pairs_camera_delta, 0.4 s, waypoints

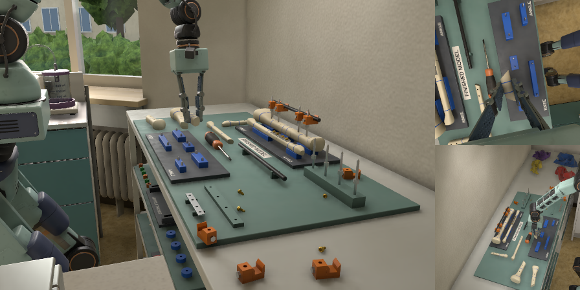R -70 -86 1124, 6 99 16, -93 12 -36, 23. Base. Camera 357, 0 -96 -29

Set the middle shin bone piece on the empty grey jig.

position x=-10 y=+30 z=-53 rotation rx=-0.2 ry=+3.9 rz=+1.4 grip=-11
